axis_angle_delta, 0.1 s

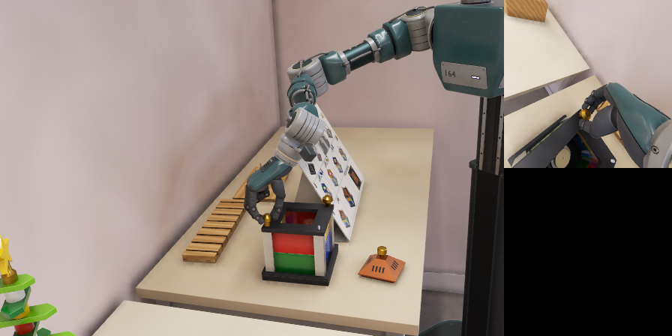R 666 -60 163, 0 1 -100, 92 -39 0, 17, tips 15 31 124, 23 63 125, 6 62 125, -10 43 56, -22 41 51. Base. Camera 1222 892 714, -45 -81 -36, -85 51 -9

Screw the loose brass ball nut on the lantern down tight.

position: 0.0 0.1 0.0; rotation: -0.02 0.00 -1.00 29.0; gripper: 0.2; thumb: 0.2 2.0 -0.6; index: -0.2 -1.0 -0.3; middle: 0.0 -1.2 -0.6; ring: 0.0 0.0 0.0; little: 0.1 -0.1 0.0
base: 0.0 0.0 0.0
